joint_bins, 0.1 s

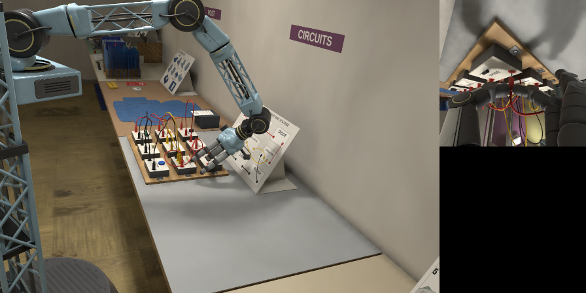R joints 38 74 -3 72 27 75 107, 611 -315 82, -20 67 -72, -96 -29 0, 4, tips 0 -17 159, 30 93 176, 0 10 161, -30 93 177. Torso joints 708. Base. Camera -431 -1201 712, 72 58 -39, 65 -75 8

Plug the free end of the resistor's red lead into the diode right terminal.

128 129 128 128 128 128 128 0 128 128 128 128 128 128 128 128 128 128 128 128 128 128 128 128
